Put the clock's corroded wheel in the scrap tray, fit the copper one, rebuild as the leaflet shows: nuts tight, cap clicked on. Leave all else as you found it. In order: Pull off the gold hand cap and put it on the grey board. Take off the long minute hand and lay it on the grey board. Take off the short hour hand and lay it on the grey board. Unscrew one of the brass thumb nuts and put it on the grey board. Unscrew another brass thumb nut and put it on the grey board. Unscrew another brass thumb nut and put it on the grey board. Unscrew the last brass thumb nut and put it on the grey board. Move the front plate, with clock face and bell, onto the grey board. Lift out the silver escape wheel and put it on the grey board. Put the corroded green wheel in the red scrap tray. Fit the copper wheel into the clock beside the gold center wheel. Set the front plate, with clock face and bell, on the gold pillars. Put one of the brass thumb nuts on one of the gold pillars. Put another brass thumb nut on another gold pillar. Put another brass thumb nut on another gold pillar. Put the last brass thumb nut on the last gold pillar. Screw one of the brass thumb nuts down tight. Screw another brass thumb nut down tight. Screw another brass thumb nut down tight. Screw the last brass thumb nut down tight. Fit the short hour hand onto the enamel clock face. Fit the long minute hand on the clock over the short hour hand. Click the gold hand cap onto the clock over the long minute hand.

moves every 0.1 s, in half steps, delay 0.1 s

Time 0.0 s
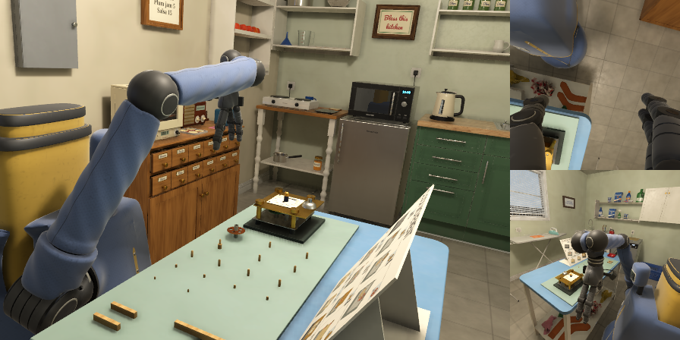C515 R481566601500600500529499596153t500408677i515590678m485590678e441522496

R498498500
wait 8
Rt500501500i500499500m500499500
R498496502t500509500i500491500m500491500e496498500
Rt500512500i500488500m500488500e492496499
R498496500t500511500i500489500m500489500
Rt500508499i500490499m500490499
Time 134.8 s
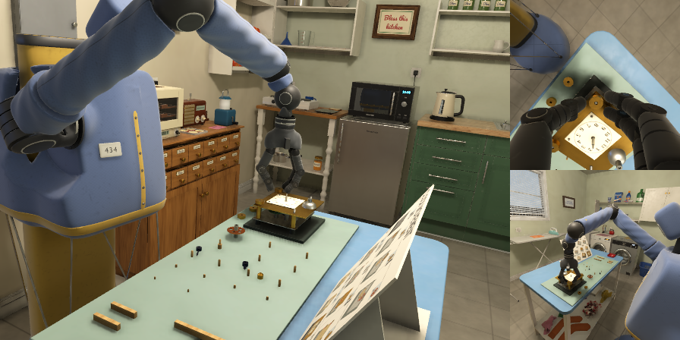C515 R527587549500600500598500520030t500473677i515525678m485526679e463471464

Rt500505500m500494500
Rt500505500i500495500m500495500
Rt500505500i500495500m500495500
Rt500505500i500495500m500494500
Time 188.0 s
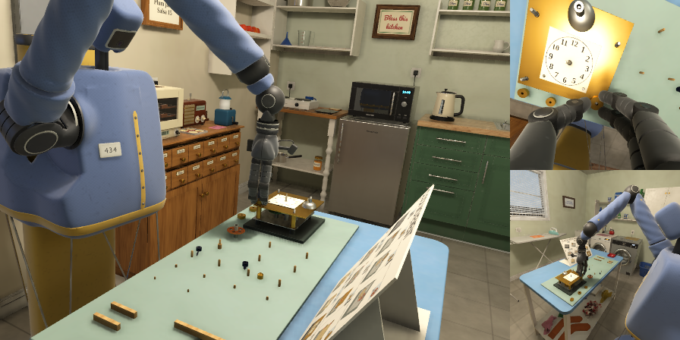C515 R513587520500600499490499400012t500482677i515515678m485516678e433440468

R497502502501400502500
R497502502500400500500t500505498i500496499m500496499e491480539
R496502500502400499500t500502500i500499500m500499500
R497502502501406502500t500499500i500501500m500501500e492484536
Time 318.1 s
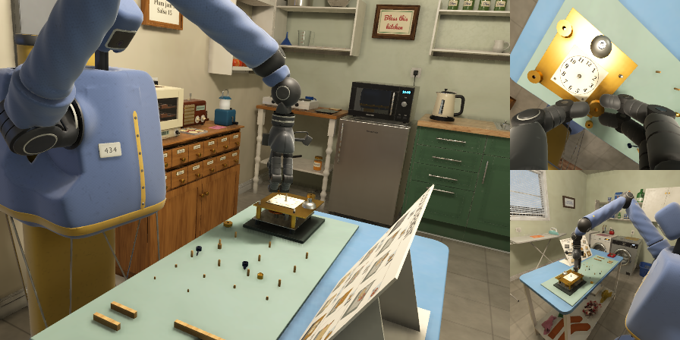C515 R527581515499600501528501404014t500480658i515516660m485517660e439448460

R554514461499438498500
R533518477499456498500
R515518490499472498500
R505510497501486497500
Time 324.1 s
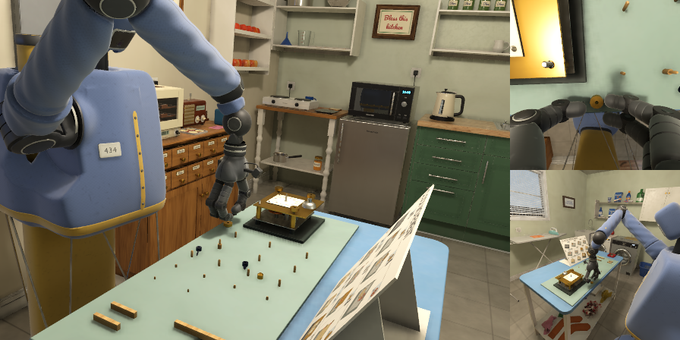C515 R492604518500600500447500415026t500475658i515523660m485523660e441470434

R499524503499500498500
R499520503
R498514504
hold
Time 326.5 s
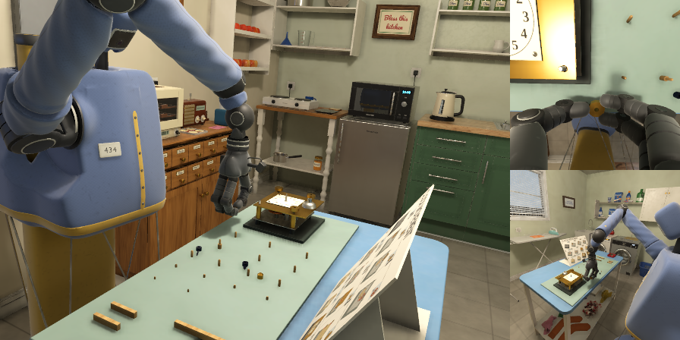C515 R497595519500600500456500410014t500481658i515516660m485517660e439463438

R561442511500462500500
R553462509500466500500
R542478507500472500500
R528496506500478500500
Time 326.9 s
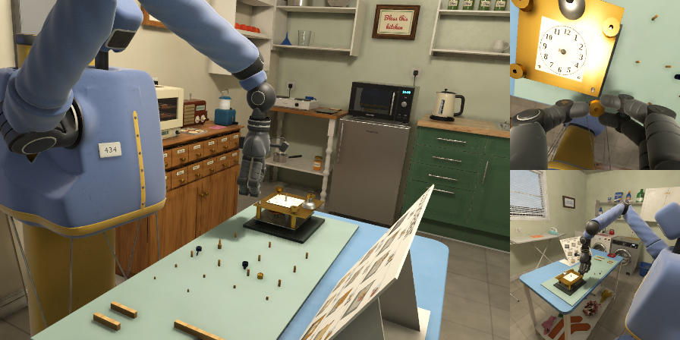C515 R509585520500600500480500402014t500481658i515516660m485517660e440459444

R515504505500486500500
R504506502
hold
R499498503501500497500
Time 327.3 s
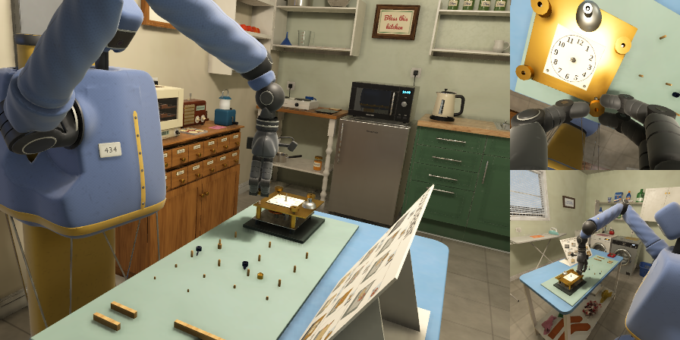C515 R512586520499600500489500401014t500481658i515516660m485517660e441459445

hold
hold
hold
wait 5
Rt500502500m500496498
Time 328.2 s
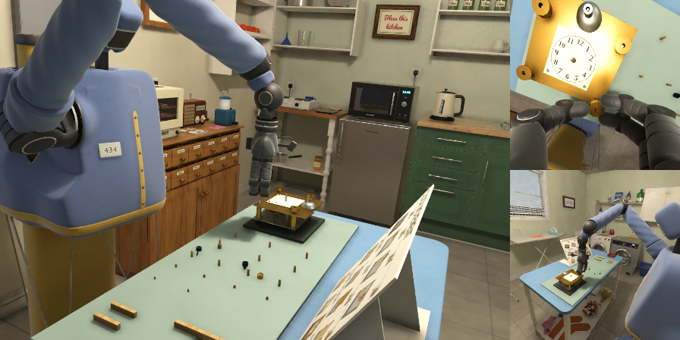C515 R512586520501600500489500401014t500481658i515516660m485517660e441459445

hold
hold
R499510503498500501500
R499522503
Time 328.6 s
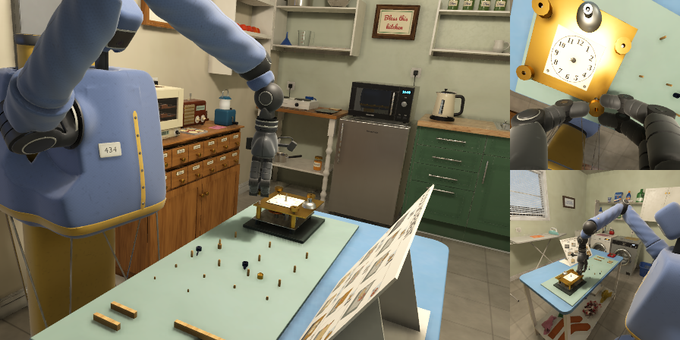C515 R512587520500600500489500401014t500480659i515516660m485516660e442460445

R500522504e511510503
R498516504
R498512504t500504499i500497499m500497499
R499512503
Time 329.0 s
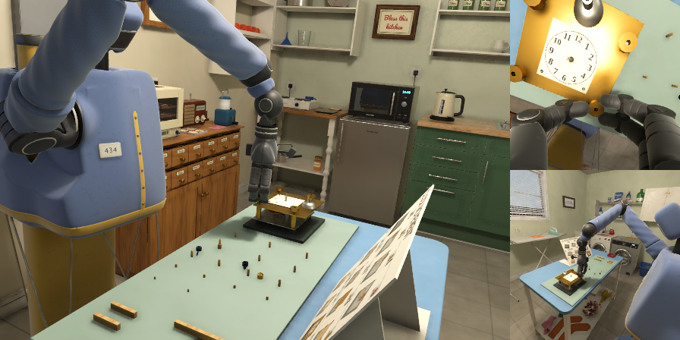C515 R512590521500600499489499401014t500480659i515516660m485516660e443461445

hold
R499502503
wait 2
Rt500501499i500498499m500498499
Rt500499500i500499500m500499500
Rt500498500i500502500m500502500
Rt500497500i500503500m500503500
Rt500496500i500504500m500504500
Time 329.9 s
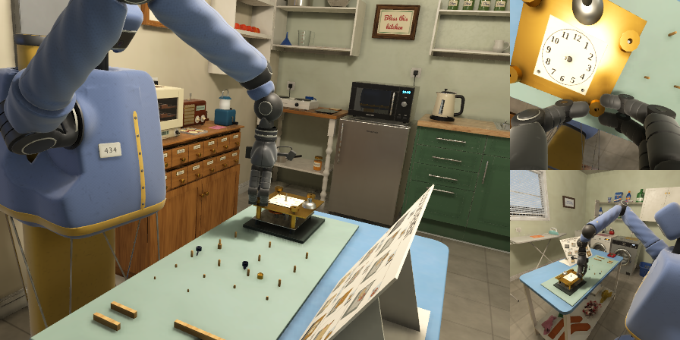C515 R512592520500600500489500401015t500480659i515517660m485517660e444462445

Ri500504500m500504500
Ri500504500
Rm500502500
Ri500501500
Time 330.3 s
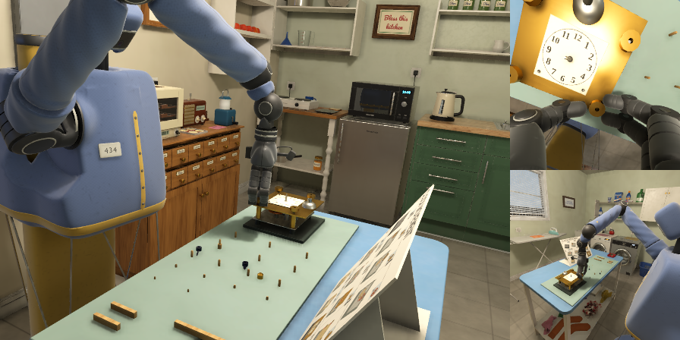C515 R512592521500600499489499401023t500476659i515521660m485521660e444462445

Rm500501500
R499492503
R499478503
R499468503
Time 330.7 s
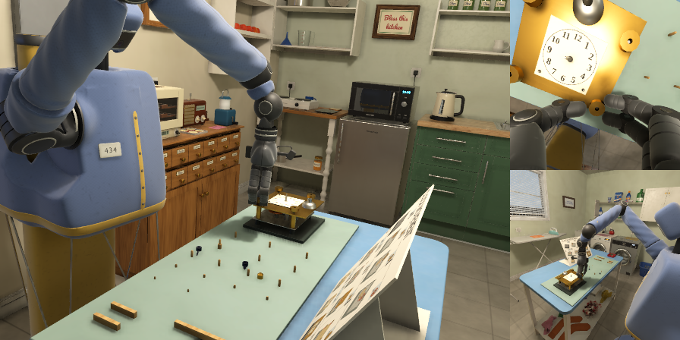C515 R512590521500600500489500401025t500475659i515523660m485522660e443461445

R499464503
R499468503
R501478502
R501488502
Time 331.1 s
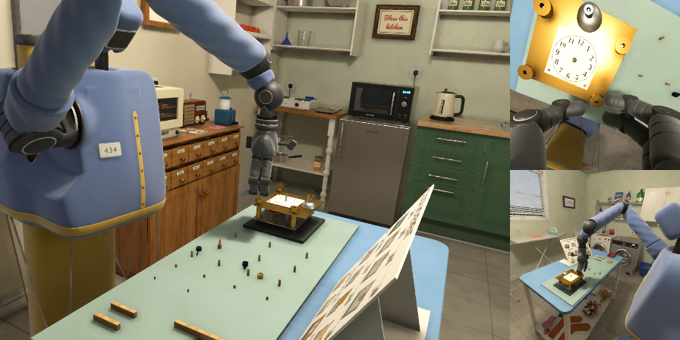C515 R512584521500600499489500401025t500475659i515523660m485522660e441459446

hold
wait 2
Rt500496503i500504503m500504503
Rt500475512i500525512m500526512
Rt500440512i500561513m500561513
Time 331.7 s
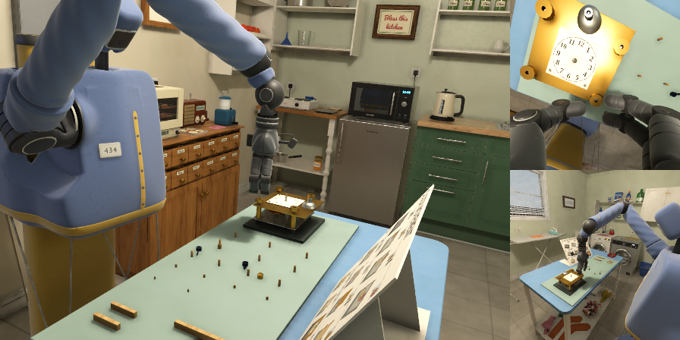C515 R512584520500600499489499401026t500475659i515523661m485523661e440458446

Rt500423500i500579501m500578502
Rt500433488i500570488m500570488
hold
Rt500483491i500519490m500519490
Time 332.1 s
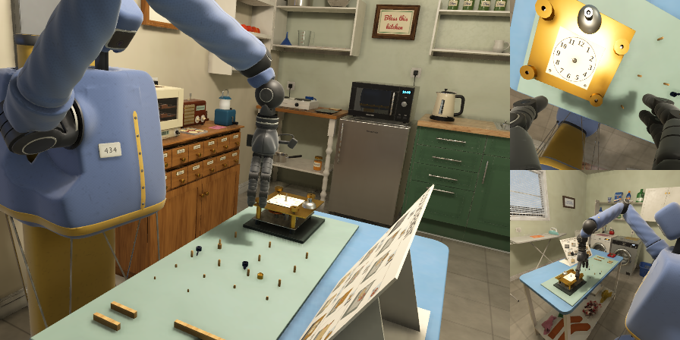C515 R512584520500600499489500401153t500393664i515607667m485607667e440458446

Rt500492495
Rt500496497
Rt500511509i500490506m500491505
R499496503t500514511i500487508m500488508
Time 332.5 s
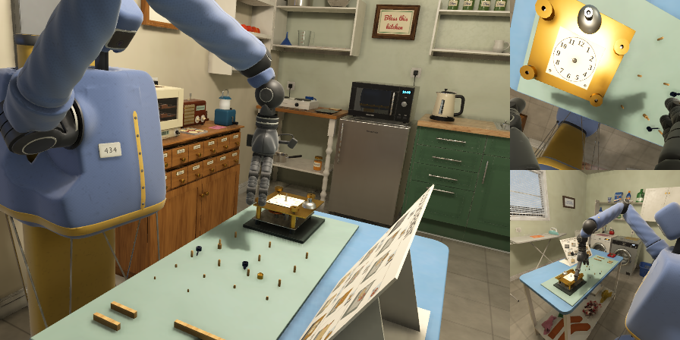C515 R512584520500600499489499401153t500381657i515618660m485618661e440458446

R499496503500496500500t500513510m500489507
R499496503500494500500t500511508i500490506m500491506
R498496501500492500500t500510507i500488508m500486509
R498496501500490500500t500509507i500489508m500487509
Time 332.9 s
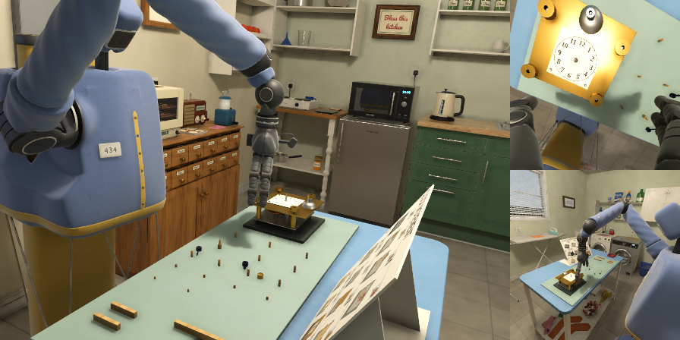C515 R512583520500600500492500400153t500398670i515604669m485605669e440458446

R499496503500486500500t500510506i500490507m500488508
R499496503500484500500t500511503i500489505m500487504
R499496503500482500500t500511502i500487503m500485502
R499496503500480500500t500506500i500488501m500488500e495490508
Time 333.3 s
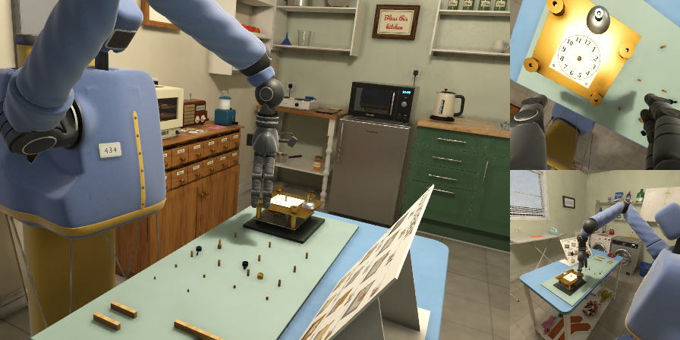C515 R512583520500600500501500400153t500409677i515593677m485591678e439457446

R499496503500476500500t500501500i500488500m500490500
R498496504500474500500t500501500i500489500m500489500
R498498501500472500500t500509500i500489500m500489500
R498496501500472500500t500510500i500489500m500489500
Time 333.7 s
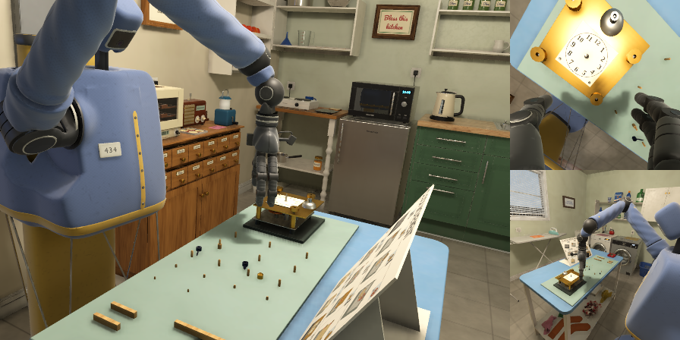C515 R512582521500600500521500402137t500415677i515575678m485573679e438455448

R499496503500470500500t500510500i500489500m500489500
R499496503500468500500t500508500i500489500m500489500
R499496503500468500500t500508500i500489500m500489500
R499496503500468500500t500509499i500489500m500489500
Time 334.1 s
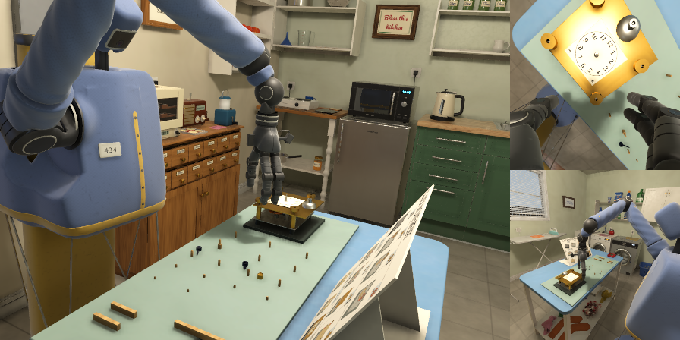C515 R512582520500600500540500409113t500427677i515563678m485561678e437453449

R499496503500468500500t500509499i500488500m500489500
R499496503500470500500t500510500i500488500m500488500
R499498503500470500500t500510500i500488500m500488500
R499498503500472500500t500510500i500488500m500488500
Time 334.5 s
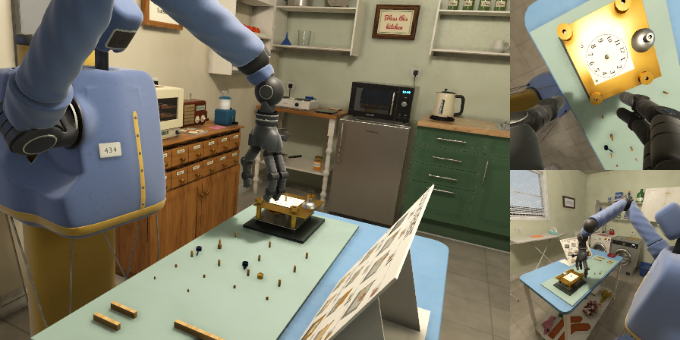C515 R512582520500600500561500421089t500438677i515550678m485548678e436452450

R499496503500474500500t500510500i500488500m500488500e495488510
R498494504499476498500t500510500i500488500m500487500
R498494504499478498500t500512500i500488500m500488500
R498498501500482500500t500512500i500494500m500494500
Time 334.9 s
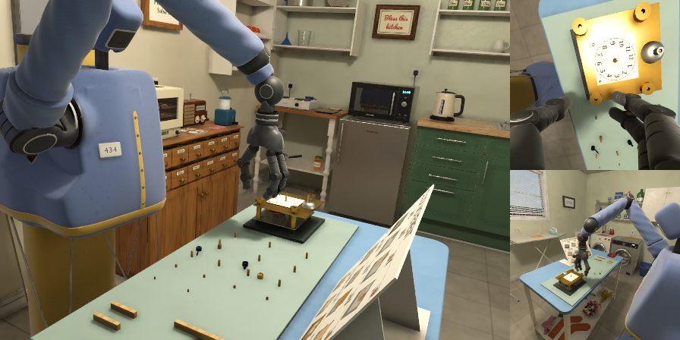C515 R512581521501600500577499436059t500451677i515534678m485532679e435449453

R500498500500484500500t500512500i500494500m500495500
R501496502500486500500t500512500i500496500
R499494503500488500500t500512500
R499496503500490500500t500508498i500492498m500493498
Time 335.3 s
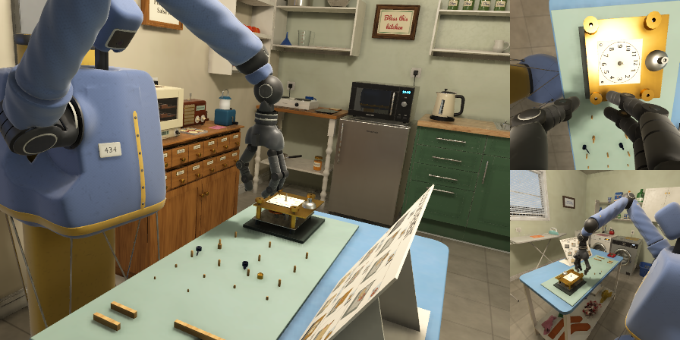C515 R512581520501600500583499445040t500464677i515527678m485526678e434448453

R499496503500494500500t500503500i500499500m500500499
R499496503500496500500t500502500m500501500
hold
hold
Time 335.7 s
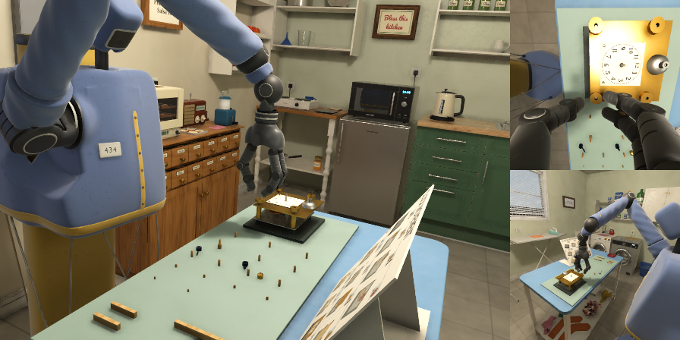C515 R512580520501600500586499450030t500472676i515524678m485524677e434448453

hold
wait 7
R499506503498500501500
R501516502
R501522502
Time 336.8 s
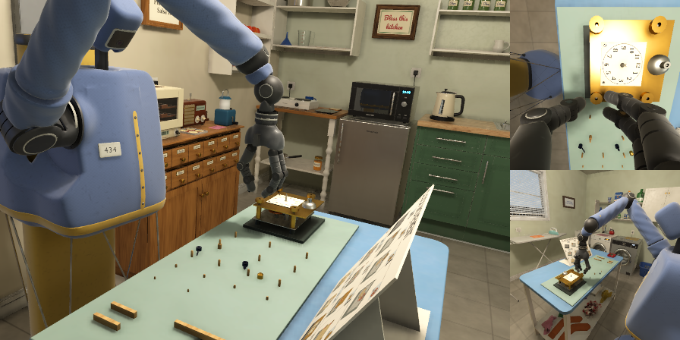C515 R512582520500600500587500450030t500473676i515525678m485525678e435448454

R499522503
R499520503
R499514503
R499506503
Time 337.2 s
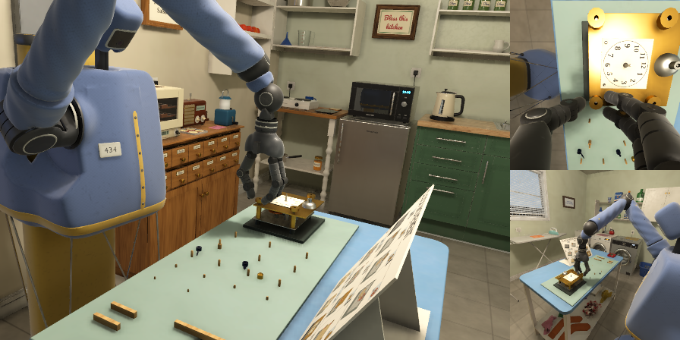C515 R512587520500600500587500450030t500473676i515525678m485525678e437450453

hold
hold
Rt500505500i500495500m500495500
hold
Rt500505500i500495500m500495500
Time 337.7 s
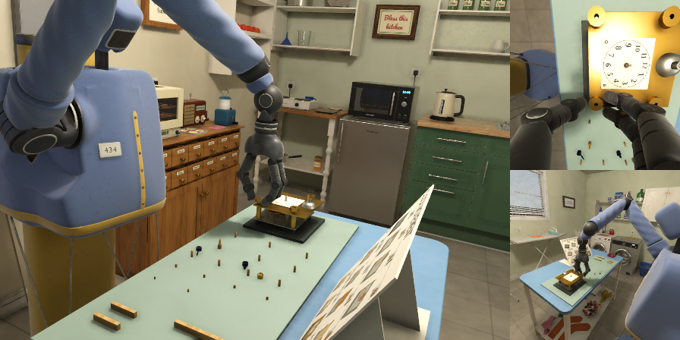C515 R512587520500600500587500450023t500476676i515522678m485522678e438451453

Rt500505500i500495500m500495500
Rt500505500i500495500m500495500
Rt500499500i500495500m500495500
Rt500501499i500499499m500499499
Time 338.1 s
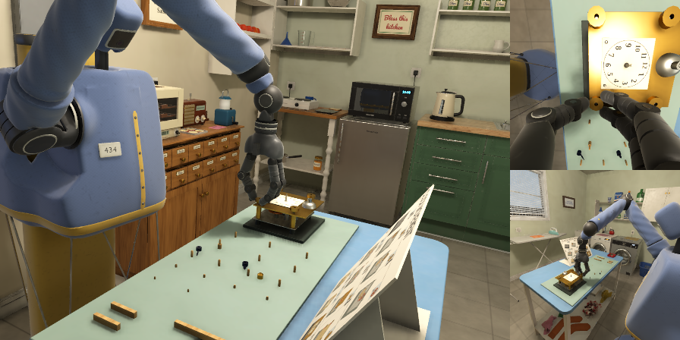C515 R512587520500600500586500450018t500478677i515517679m485518679e438451453

Rt500505498i500497498m500497498
Rt500509497i500496498m500495498
Rt500510497i500495498m500494498
Ri500495498
Rt500508497m500494498
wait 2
R501500502500540500500
R501500502500582500500
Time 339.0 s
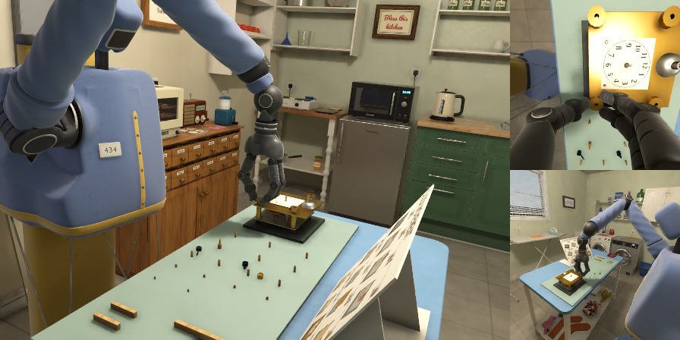C515 R512587520500600500585500447015t500480676i515517678m485518678e438452452

R501500502500598500500e514528477
R501498502498600501500
R500498504497600499500
R501500502497600499500
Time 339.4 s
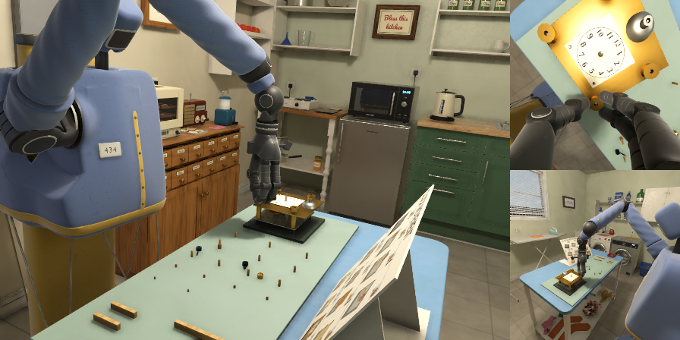C515 R512587520499600500528500404014t500481676i515516677m485517678e441458447

R501498502500598500500
R501498502500598500500e512526481
R501498502497600499500
R499498503497600499500
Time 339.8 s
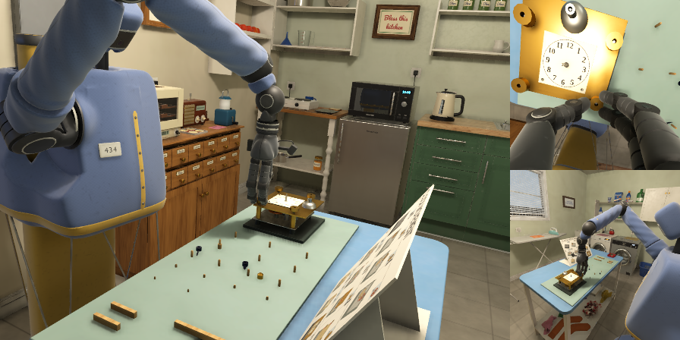C515 R513587520500600501456500410014t500481676i515516677m485517678e444463443

R499498503500600500500
R500498500500598500500e510528482
R498498501498600501500
R499498503498598501500
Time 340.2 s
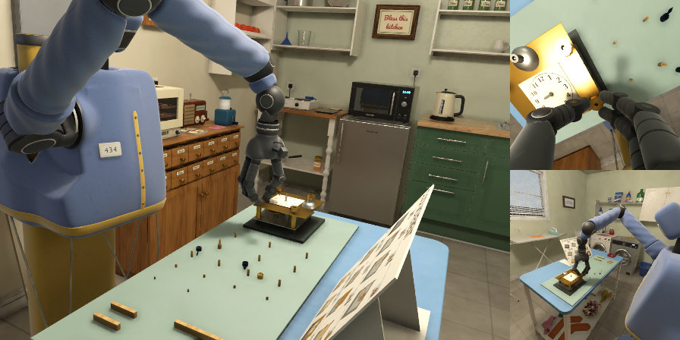C515 R513587520500600501406500465013t500481676i515516677m485517678e445469438

R499498503498598501500e509526485
R498498501499598498500
R498498501499596498500
R499498503500596500500e509524487
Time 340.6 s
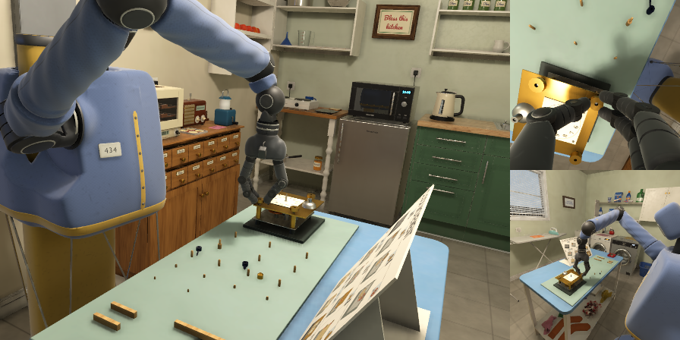C515 R513587520501600501407500537013t500481676i515516677m485517678e447475435

R499498503498596501500
R498498504498594501500
R499498503500594500500e509524487
R499498503500596500500
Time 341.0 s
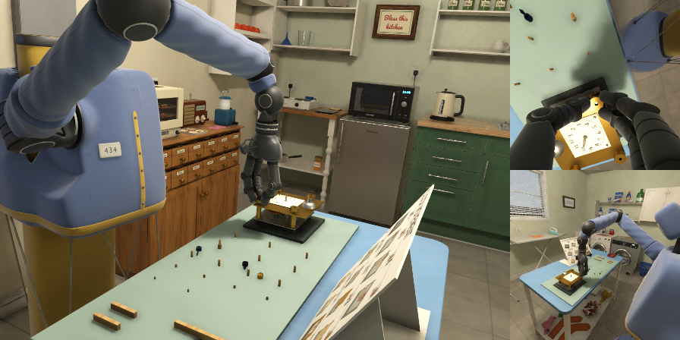C515 R513587519500600500454500589013t500481676i515516677m485517677e449479433

R498498504500592500500
R500498504500588500500e502510496
R500498504500588500500e492480510
R499498506498592501500
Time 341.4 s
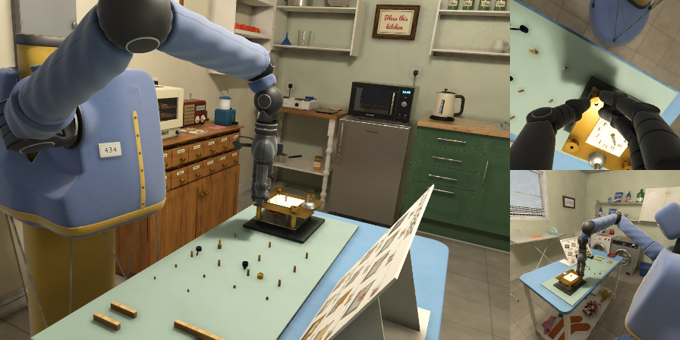C515 R512587519500600501521499598013t500481676i515516677m485516677e449480433

R500498504499594498500e503508498
R500498504499590498500
R500498504500588500500e502502499
R500498504500588500500t500504499i500498500m500498500e493482507
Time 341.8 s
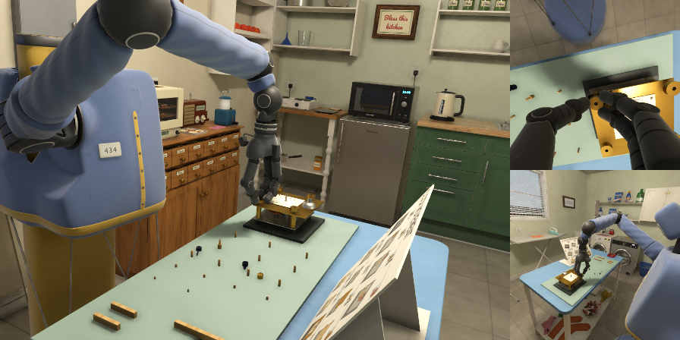C515 R512587520500600500578500562013t500481676i515516677m485516677e450481433

R500498504499592498500t500501500i500499500m500499500e495490503
R500498504499584498500t500499500i500501500m500501500
R501496502500544500500t500497500i500503500m500503500e499498498
R501494502500498500500t500496500i500505500m500504500e486470511
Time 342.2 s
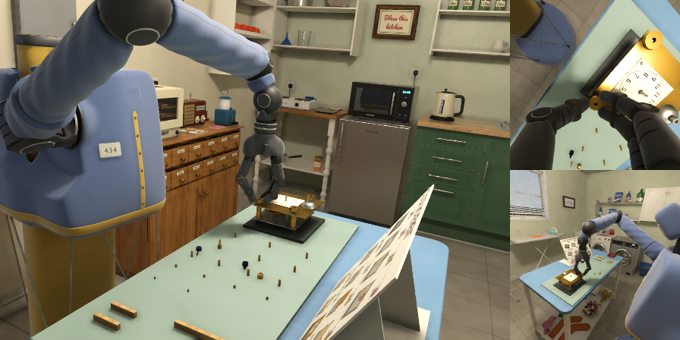C515 R512587520500600500600500506015t500479677i515516677m485517678e449479434

R499492503500456500500m500504500e480456517
R498494504500430500500e483466511
R498494501500416500500i500503500m500503500
R500498500501408502500t500499500i500503500m500503500e489482505
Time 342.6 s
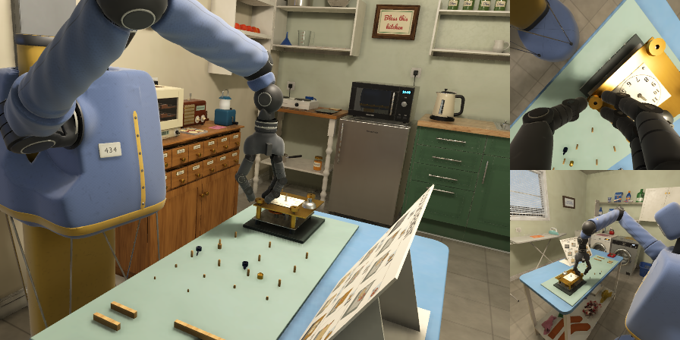C515 R512586520501600499591500541023t500476677i515520677m485521678e446471437

R501498502501406502500i500503501
R501498502500406500500e489480509
R499498503500406500500
R499498503500408500500e489480509
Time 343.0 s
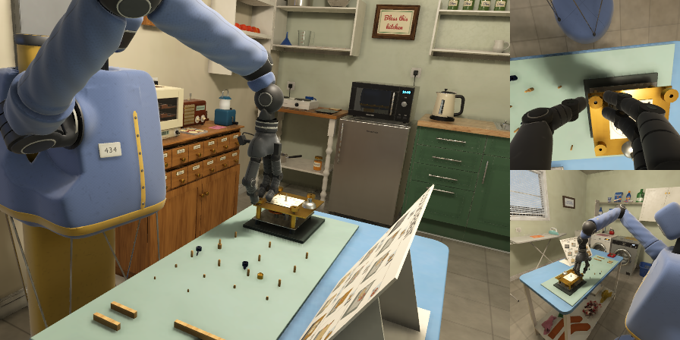C515 R512586520500600500551500586026t500475677i515523678m485523678e444468439

R501498502500412500500e495490503
R501496502500410500500
R501498502501406502500
R500498504500402500500
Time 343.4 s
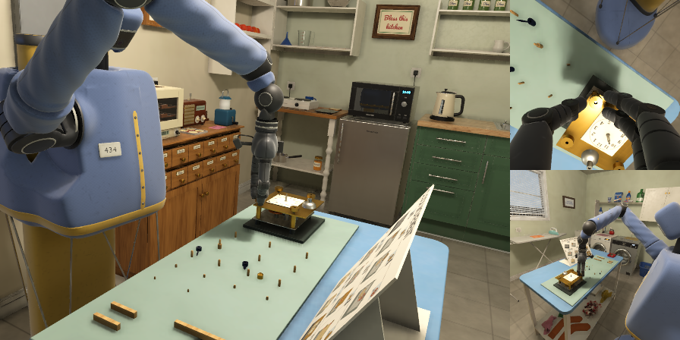C515 R512586519500600500485500599027t500475677i515524678m485523678e443464441

R500498504500402500500e491480515
R500498504500400500500
R499498503500400500500e490476518
R499498503502402499500
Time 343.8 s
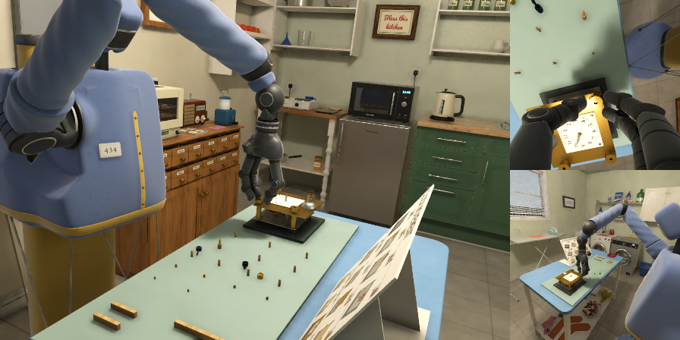C515 R513586520500600500417500556027t500475677i515524678m485523678e441458446

R499498503501402502500e489476521
R500498504500402500500
R500496504500402500500e490474525
R499498506502400499500
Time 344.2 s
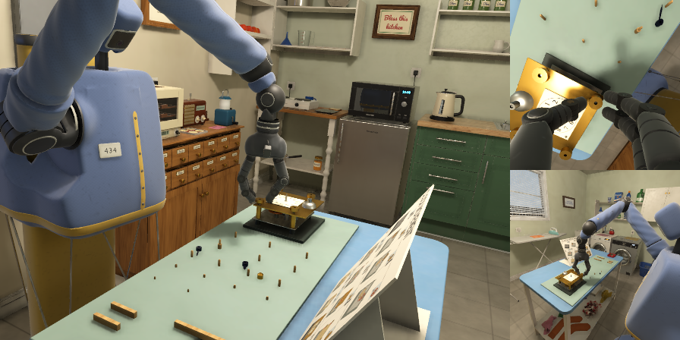C515 R513586520500600500401500484027t500475677i515524678m485523678e438453451

R499498503502400499500e490474525
R498498501500402500500
R498496504500402500500
R498500504500402500500e489478528
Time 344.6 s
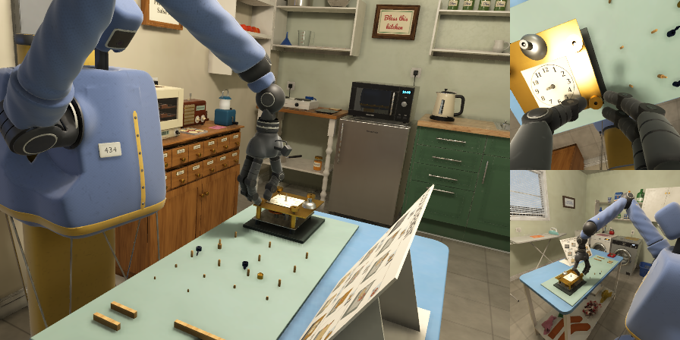C515 R513586520500600500432500427027t500475677i515524678m485523678e436448456

R499498503500402500500
R498498504501402502500e490478530
R498498504503402501500
R498500501502402499500e489478531
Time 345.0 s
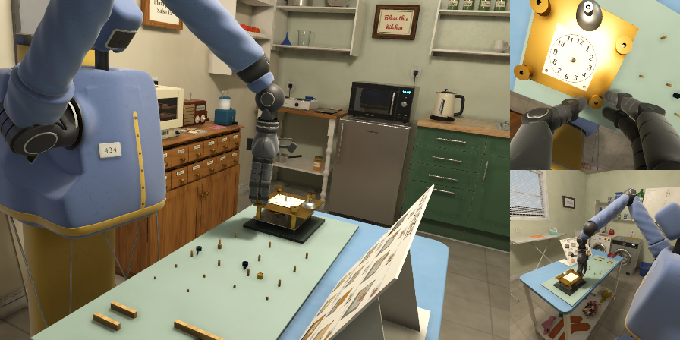C515 R512586520499600499499499400027t500475677i515524678m485523678e434443463

R498498501500400500500t500501500i500499500
R497500502500402500500t500505500i500495500m500496500
R498502501500400500500e493482530
R497502499500420500500t500505500i500494500m500496500
